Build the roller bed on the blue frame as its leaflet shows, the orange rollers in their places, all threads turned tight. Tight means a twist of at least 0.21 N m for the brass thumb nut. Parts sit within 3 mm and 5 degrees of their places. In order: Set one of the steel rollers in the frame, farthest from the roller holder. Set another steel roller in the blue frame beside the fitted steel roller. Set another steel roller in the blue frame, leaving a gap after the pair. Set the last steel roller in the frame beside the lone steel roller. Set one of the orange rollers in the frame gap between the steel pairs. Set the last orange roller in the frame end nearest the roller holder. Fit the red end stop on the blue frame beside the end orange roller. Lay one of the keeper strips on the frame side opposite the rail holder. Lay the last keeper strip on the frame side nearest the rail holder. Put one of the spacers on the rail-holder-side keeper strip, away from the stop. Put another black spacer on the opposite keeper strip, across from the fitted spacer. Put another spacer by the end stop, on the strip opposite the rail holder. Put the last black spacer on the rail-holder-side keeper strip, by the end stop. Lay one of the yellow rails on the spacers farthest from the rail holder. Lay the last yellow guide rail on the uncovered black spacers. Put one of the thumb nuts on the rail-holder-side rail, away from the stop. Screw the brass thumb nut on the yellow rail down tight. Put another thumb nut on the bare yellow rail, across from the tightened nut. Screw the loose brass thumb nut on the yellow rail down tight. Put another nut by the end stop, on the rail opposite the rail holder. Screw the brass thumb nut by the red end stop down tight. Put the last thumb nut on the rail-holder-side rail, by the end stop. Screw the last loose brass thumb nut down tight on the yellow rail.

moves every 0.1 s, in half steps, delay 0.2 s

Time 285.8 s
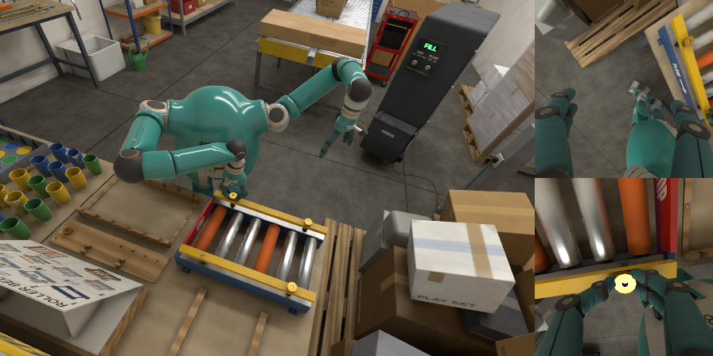C547 R491697400500600500420500561019t500481645i512516646m488519646e424633370 L584649429500600500421500438126t500575645i512426647m488426647e589607502

R500502500500618500500
R500500500499618499500e500476506
R501500501499618499500t500515494i500490497m500488496
R501502501499618499500t500508497i500495498m500494498
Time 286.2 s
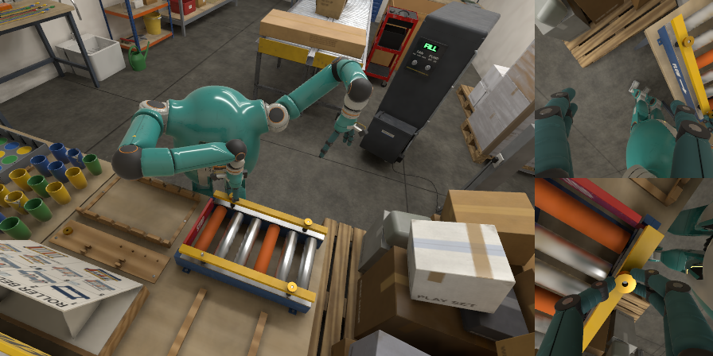C547 R491697400500600500494500600019t500481645i512517646m488519646e424629371 L584649429500600500421500438126t500575645i512426647m488426647e589607502

R503502500499618499500t500500499i500501500m500501500
R501500499500558500500t500499500i500502500m500502500
R501500499500464500500t500498500i500503500m500503500
R501500499500400500500t500497500i500504500m500504500
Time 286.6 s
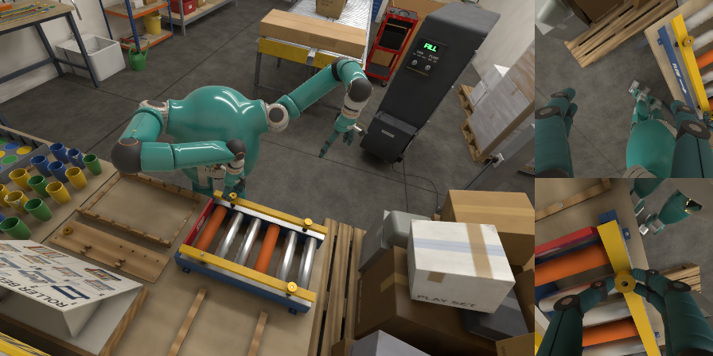C547 R491697401500600500560500580023t500479645i512518646m488520646e424626372 L584649429500600500421500438126t500575645i512426647m488426647e589607502

R501500501501382501500t500495500i500505500m500504500
R500500500501380501500i500505500
R500500500501378501500e500514497
R500500500501378501500i500502500
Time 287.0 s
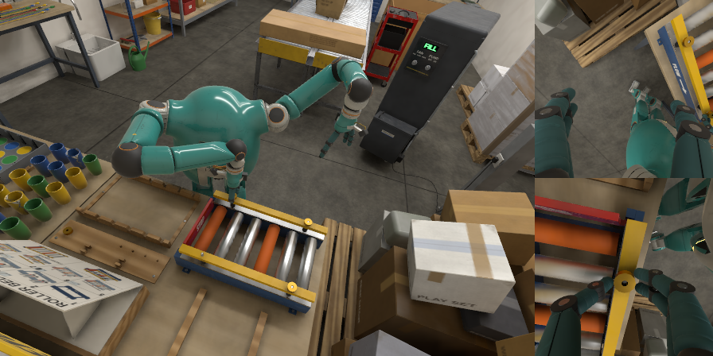C547 R491697400500600500485500599032t500475645i512523646m488524646e424630370 L584649429500600500421500438126t500575645i512426647m488426647e589607502

R501500501501378501500
R500502500501380501500
R500500500500378500500
R500500500500378500500
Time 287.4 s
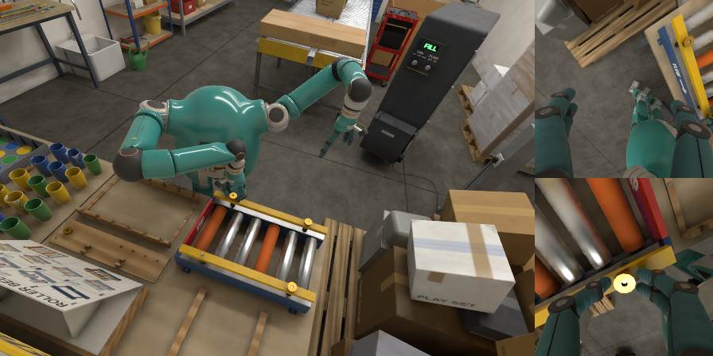C547 R491697400500600500414500550034t500474645i512525646m488525646e424634370 L584649429500600500421500438126t500575645i512426647m488426647e589607502

R500500500501378501500
R500500500501378501500e501510499
R500500500501378501500
R500500500501380501500
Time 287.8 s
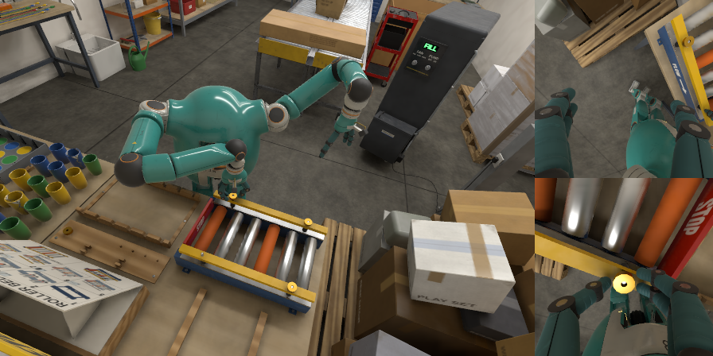C547 R491697400500600500407500464034t500474645i512525646m488525646e424637369 L584649429500600500421500438126t500575645i512426647m488426647e589607502

R500500500501380501500
R500500500500380500500
R501500501500378500500
R500500500501378501500
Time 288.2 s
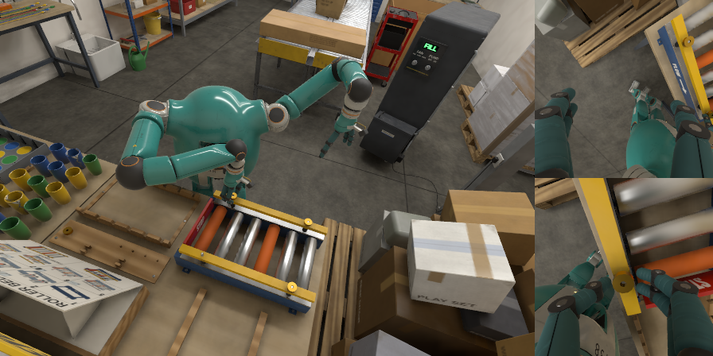C547 R491697400500600500469500405034t500474645i512525646m488525646e424640369 L584649429500600500421500438126t500575645i512426647m488426647e589607502

R500500500501380501500
R500500500501380501500e500506500
R500500500501378501500
R500500500501378501500t500505500i500496500m500496500
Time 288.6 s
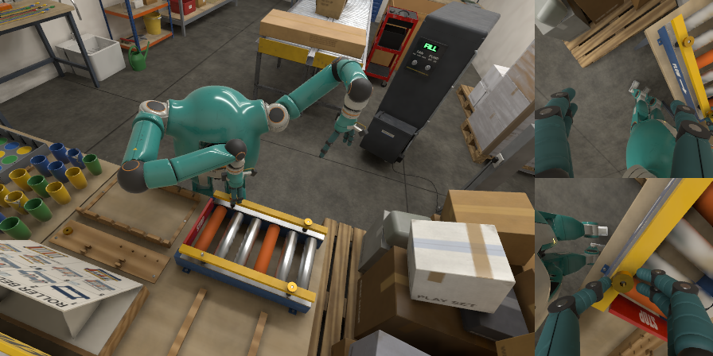C547 R491697400500600500554500416034t500474645i512525646m488525646e424643368 L584649429500600500421500438126t500575645i512426647m488426647e589607502

R500500500501380501500
R500498500501378501500i500496500m500496500
R500500500500380500500t500499500i500496500m500496500
R500500500500440500500i500496500m500496500
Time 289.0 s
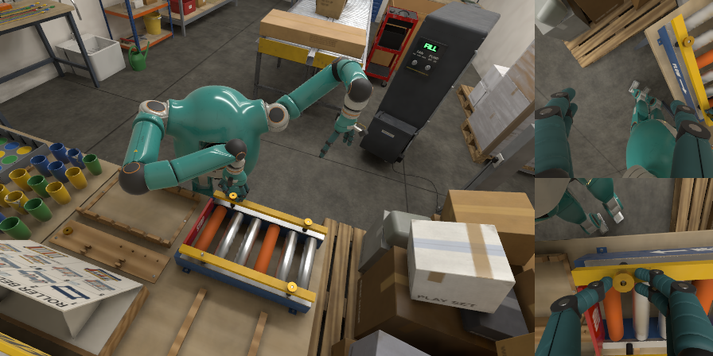C547 R491697400500600500599500490027t500477645i512522646m488521646e425645368 L584649429500600500421500438126t500575645i512426647m488426647e589607502

R500500500500536500500i500496500m500496500
R501500499500600500500t500506498i500498499m500498499
R500500500499620499500t500517495i500491497m500491497e499484501
R500500500499622499500t500527489i500484493m500484493
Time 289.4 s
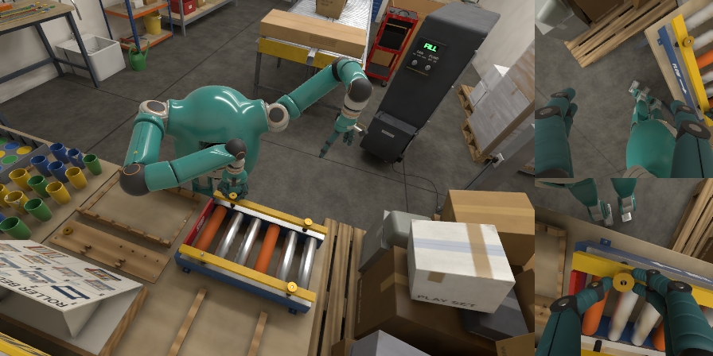C547 R491697400500600500599500483024t500476645i512518646m488518646e425645368 L584649429500600500421500438126t500575645i512426647m488426647e589607502

R501500501499622499500t500531485i500478490m500480491
R503500500499622499500t500528486
R504498499499622499500t500527487i500478491m500482492
R504498499499622499500t500525488i500479492m500483493
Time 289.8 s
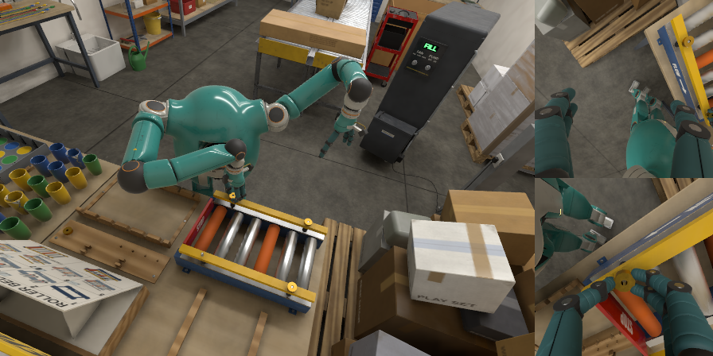C547 R490697401500600500548500413018t500481645i512518646m488515645e424643369 L583649429500600500421500438126t500575645i512426647m488426647e589607502

R504498499499622499500i500480492
R503498497499622499500t500524489i500481492m500484494e499480501
R503498497497622497500t500523490
R503498497497622497500i500481493m500485494
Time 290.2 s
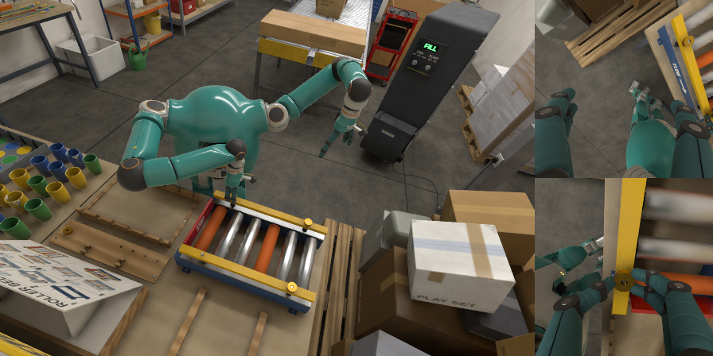C547 R490697401499600501462500407019t500481645i512518646m488515645e424640369 L584649429500600500421500438126t500575645i512426647m488426647e589607502

R501498496499622499500i500482493
R501498496499622499500t500522490
R501498496499622499500
R501498496499622499500t500521491m500486494
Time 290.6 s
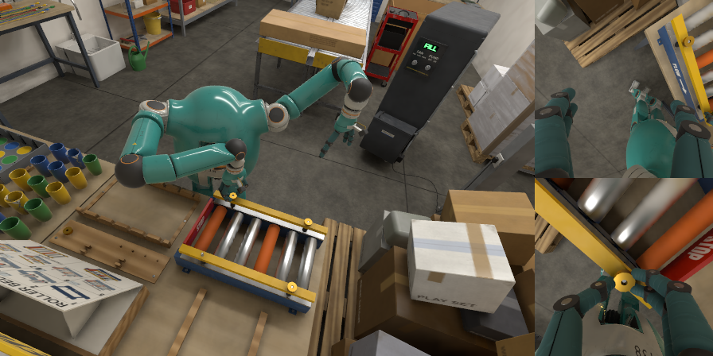C547 R491697401500600501404500471019t500481645i512518646m488515645e424637369 L584649429500600500421500438126t500575645i512426647m488426647e589607502

R499498496499622499500e499476504
R499498496497622500500i500483493
R499498496497622500500
R499498496499622499500
